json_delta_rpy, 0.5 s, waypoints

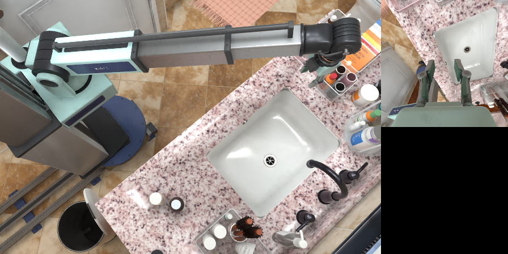R 639 -584 1042, -1 0 -100, -30 -95 0, 44. Camera 88 -649 1922, 17 20 -97, 76 -65 0

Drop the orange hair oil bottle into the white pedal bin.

{"arm": {"position": {"x": 155.7, "y": -44.0, "z": -76.3}, "rotation": {"roll": -0.4, "pitch": -0.3, "yaw": -25.6}, "grip": 0.41}}
